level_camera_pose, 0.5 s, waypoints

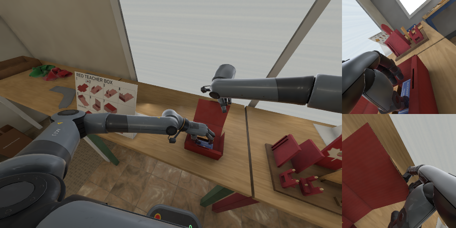R 286 426 447, 28 88 -39, 36 28 89, 30, tips 17 15 108, 27 81 110, 6 43 74, -13 40 67. L 168 510 303, 42 91 -4, -90 42 11, 35, tips 17 -21 123, 26 -73 125, 6 -73 125, -13 -40 67. Base. Head 11 46. Camera 565, 0 72 70, 100 0 0
R572606362528588461536528589030t500500500i500500500m500500500r500500500 L542628326542591496410542511035t500500500i500500500m500500500r500500500 B500500500 E500500

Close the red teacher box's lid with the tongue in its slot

R565598345525592469536520591028i499493498m500501502 L541629326542591495410542510051t499516501r500500499
